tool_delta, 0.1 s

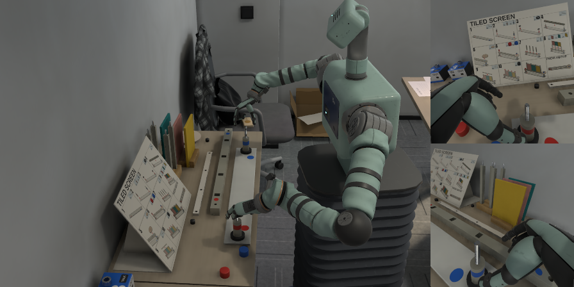R 84 1015 1961, 5 81 -59, -100 0 -8, 47, tips 13 -1 104, 12 80 105, 5 37 62. L 36 1014 1318, -14 82 55, 97 0 25, 47, tips 13 1 105, 12 -80 105, 6 -37 62. Base. Camera 1146, -2 49 87, 100 4 0

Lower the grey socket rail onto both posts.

R500500500500500500501t500499500i500501500m500500500 L500500500500500500505t500504500i503495500m498494520 B500500500
